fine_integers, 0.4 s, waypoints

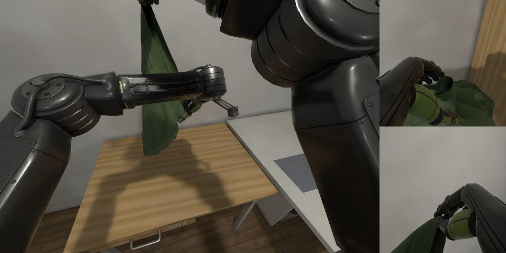R 597 54 1500, 72 -18 -67, 65 -17 74, 0, tips 16 45 122, 23 54 125, 5 54 124, -12 49 122, -28 51 109. L 554 -38 1174, 23 53 -82, -94 35 -3, 73, tips 15 -4 126, 21 -92 126, 4 -93 125, -12 -93 121, -28 -94 107. Base. Head -6 38. Camera 111 -9 1452, 79 -8 -61, -11 -99 0
59675,5430,149952,19032,14714,6545,0,1556,4542,12174,2331,5431,12519,453,5417,12431,-1218,4937,12178,-2786,5125,10913,55412,-3781,117395,-14843,21143,4349,7305,1487,-435,12552,2094,-9185,12568,417,-9295,12533,-1223,-9283,12143,-2796,-9450,10726,0,0,0,-1073,6554

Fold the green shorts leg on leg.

59658,5447,150012,19033,14705,6549,0,1894,6769,10993,2010,3862,11795,481,4778,12125,-1218,4931,12179,-2778,5121,10913,55595,-3363,117081,-14863,21130,4361,7039,1487,-191,12428,2092,-9140,12505,418,-9128,12534,-1220,-9190,12143,-2778,-9420,10806,0,0,0,-1073,6554
